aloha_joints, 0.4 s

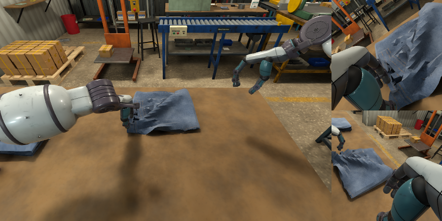R joints 97 62 -61 92 104 -68 -11, 753 -315 231, -19 22 -95, 76 65 0, 45, tips 21 25 153, 30 90 155, 6 90 155. L joints 94 52 -79 117 40 -74 68, 716 168 75, 0 0 -100, -100 0 0, 41, tips 21 -27 153, 30 -89 154, 6 -88 154. Torso joints 433. Base. Head 0 43. Camera 221 0 592, 73 0 -68, 0 -100 0
[1.637, 0.911, -1.374, 2.037, 0.693, -1.286, 1.191, 0.34, 0.021, -0.027, 0.153, 0.030, -0.089, 0.154, 0.006, -0.088, 0.154, 1.692, 1.079, -1.065, 1.602, 1.823, -1.188, -0.187, 0.38, 0.021, 0.025, 0.153, 0.030, 0.090, 0.155, 0.006, 0.090, 0.155, 0.433, 0.000, 0.000, 0.000, -0.001, 0.750]

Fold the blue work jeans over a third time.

[1.639, 1.022, -1.284, 2.074, 0.820, -1.211, 1.204, 0.34, 0.021, -0.027, 0.153, 0.030, -0.089, 0.154, 0.006, -0.088, 0.154, 1.692, 1.080, -1.065, 1.604, 1.822, -1.188, -0.185, 0.37, 0.021, 0.025, 0.153, 0.030, 0.090, 0.154, 0.006, 0.090, 0.155, 0.433, 0.000, 0.000, 0.000, -0.001, 0.750]
